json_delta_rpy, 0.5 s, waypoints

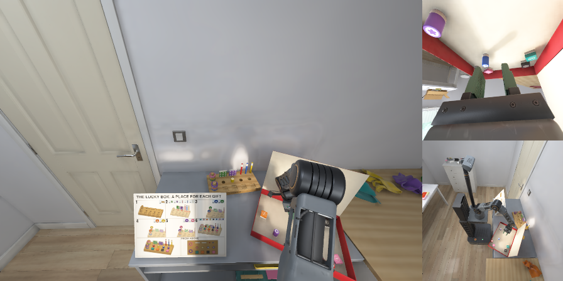R 438 -251 116, -30 -36 -88, 84 -53 -7, 35. Base. Camera 30 167 808, 85 1 -53, 1 -100 0

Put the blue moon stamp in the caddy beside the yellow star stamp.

{"arm": {"position": {"x": -83.6, "y": -60.6, "z": -30.0}, "rotation": {"roll": -4.1, "pitch": -1.8, "yaw": -22.6}}, "base": {"forward": 0.1, "left": 0.0, "turn_left": 0.0}}
